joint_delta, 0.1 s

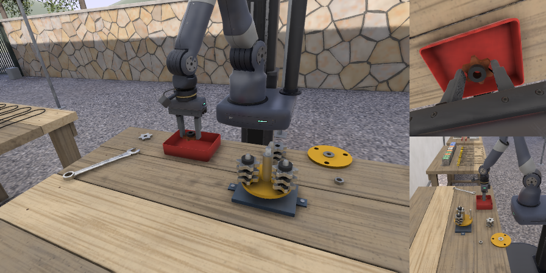R joints 19 32 115 0 33 -20, 368 -106 879, 0 0 -100, 1 -100 0, 46. Torso joints 519. Base. Camera 947 231 1210, -80 -39 -46, -41 91 -7

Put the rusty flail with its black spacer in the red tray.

R499542502500456500489 B500500500
